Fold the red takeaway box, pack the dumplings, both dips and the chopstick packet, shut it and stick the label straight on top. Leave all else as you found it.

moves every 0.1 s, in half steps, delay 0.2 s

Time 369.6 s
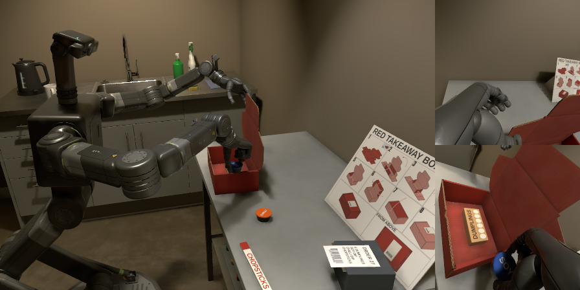C524 R509632530504600505557493582029t516514624i515570626m507545563r490542556l478542551e452592441 L523602613514562423402500481051t515486624i521420626m504420625r487420621l473417610e421608657

R460496607501464499500
R457496607501462499500
R458500603500464500500
R463506591501466501500
R471516576501472501500
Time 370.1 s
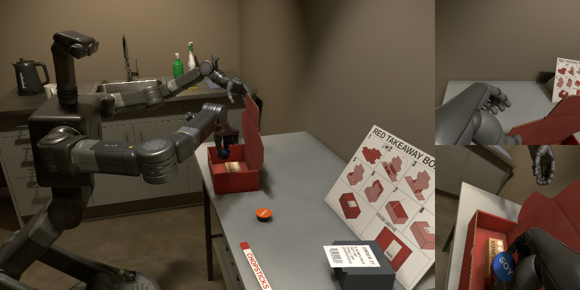C524 R500632557502600506528494596029t516514624i515570626m507545563r490542556l478542551e460593460 L523602613514562423402500481051t515486624i521420626m504420625r487420621l473417610e421608657

R482542546501482499500e511524545
R494562522e504528520
R503574503
R504572498
R506568497
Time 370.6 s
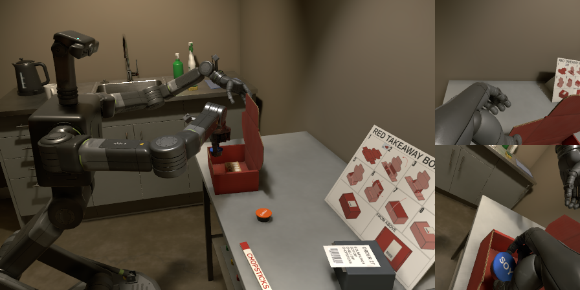C524 R496642568501600506514493599029t516514624i515570626m507545563r490542556l478542551e463600470 L523602613514561422402500481051t515486624i521420626m504420625r487420621l473417610e421608657

R504562498
R501548499
R499532499500500500500t500506500i500493499
R499514499t500502500i500498500
Rt500499500i500501500
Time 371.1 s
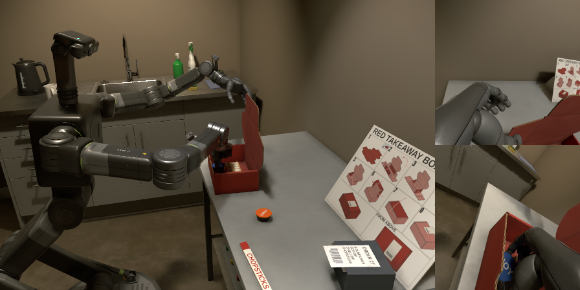C524 R497658568501600507514493599029t515514624i515571626m507545563r490542556l478542551e462608470 L523602613514561422402500481051t515486624i521420626m504420625r487420621l473417610e421608657

Rt500499500
Rt500498500i500502500
Rt500498500i500502500
Rt500495500i500507500m500500502r500499501l500499501
Rt500494500i500511500m500499506r501497503l500500503
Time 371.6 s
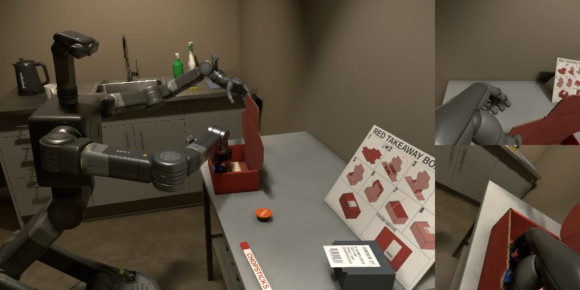C524 R497658568501600507514493599034t515510624i515574626m507545563r490542556l478542551e462608471 L523602613514561422402500481051t515486624i521420626m504420625r487420621l473417610e421608657

Rt500496500m500500506r500498506l500499504
Rt499500500m500500506l501498506
R498492496t500503500m500500505r500500503
R497470497m500499504r500500502l501500502e503480500
R497440497m500500503r500500502l500500502e503464497
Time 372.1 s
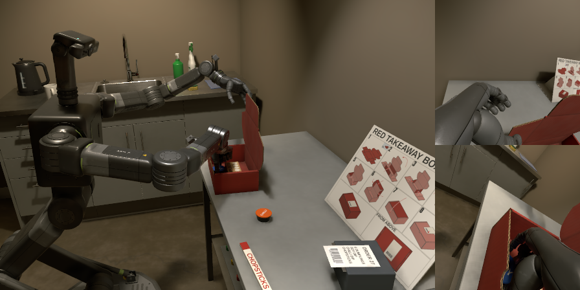C524 R497658568501600507514493599042t515507624i515584626m507544571r490540562l478540557e462608470 L523602613514561422402500481051t515486624i521420626m504420625r487420621l473417610e421608657

R494410497t500501500r500500502e503452497
R493394496r500500502e501448499
R494390489r500500502l501499501e500446494
R499402477500504500500t500499500i500501500
R513436447500510500500
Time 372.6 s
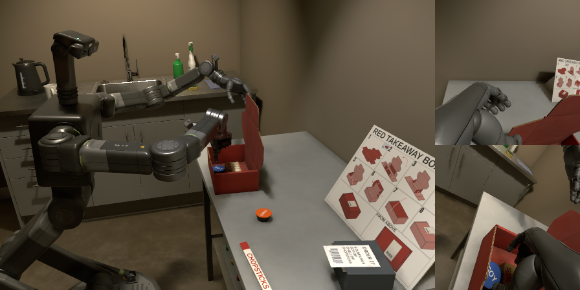C524 R496638568501600507514493599040t515509624i515584626m507544574r490540565l478539559e463597469 L523602613514561422402500481051t515486624i521420626m504420625r487420621l473417610e421608657

R527468417500516500500t500498500i500502500
R536492392501522501500
R537498388501522501500t500498500i500503500e475500423
R537500388500522500500t500498500e471498425
R537498391500522500500t500497500i500502500e471498433
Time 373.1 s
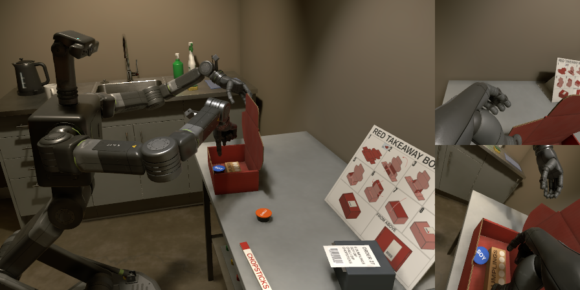C524 R504629545502600507529493595044t515507624i515587626m507544574r490540566l479539560e458594454 L523602613514562423402500481051t515486624i521420626m504420625r487420621l473417610e421608657

R539498389499522501500t500498500e469504436
R540498390499522501500t500498500i500502500e469504445
R543500388499522499500e466504445
R543504388499522499500t500498500i500502500e469506453
R544514392500522500500e474510460
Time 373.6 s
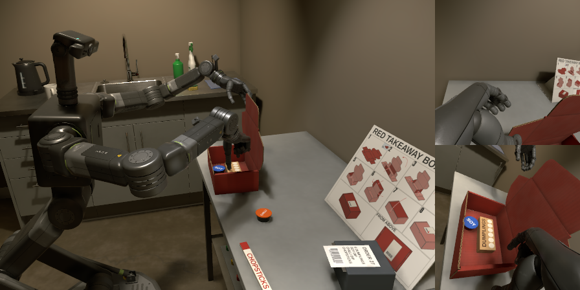C524 R513629521503600506545493589047t515504624i515590626m507544574r490540566l479539560e450594439 L523602613515561422402500481051t515486624i521420626m504420625r487420621l473417610e421608657

R548520400500522500500e479512470 Le499494501
R548538411500522500500e483516480
R549542423500522500500
R552554425499522499500
R552558431499520499500
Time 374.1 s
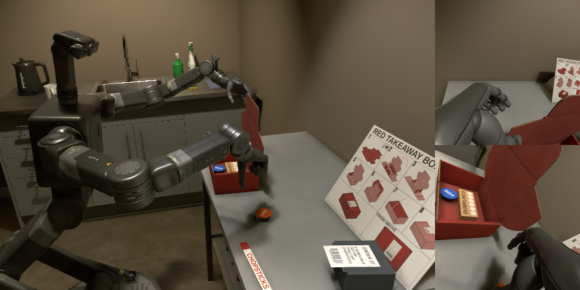C524 R525636497504600506561493579049t515503624i515591626m507544574r490540566l479539560e445597431 L523602613515562423402500481051t515486624i521420626m504420625r487420621l473417610e421607657

R535538456499514499500
R513514482
hold
hold
hold
